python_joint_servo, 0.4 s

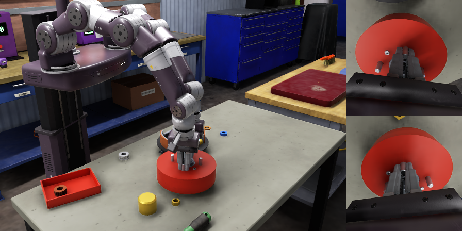R joints 4 61 30 55 12 37 -114, 535 -196 91, -4 13 -99, -98 -18 1, 11. L joints -32 76 16 42 8 42 -54, 521 -117 90, 1 -11 -99, 98 18 -1, 11. Torso joints 907. Base. Camera 869 -1058 668, -36 84 -40, 92 39 -1
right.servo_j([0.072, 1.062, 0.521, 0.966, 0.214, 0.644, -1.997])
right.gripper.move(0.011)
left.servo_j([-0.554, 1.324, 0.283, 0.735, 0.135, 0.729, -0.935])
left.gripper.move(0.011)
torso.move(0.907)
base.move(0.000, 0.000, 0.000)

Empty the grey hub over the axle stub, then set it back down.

right.servo_j([0.067, 1.125, 0.510, 0.920, 0.246, 0.640, -2.025])
right.gripper.move(0.000)
left.servo_j([-0.554, 1.400, 0.256, 0.673, 0.169, 0.716, -0.960])
left.gripper.move(0.000)
torso.move(0.909)
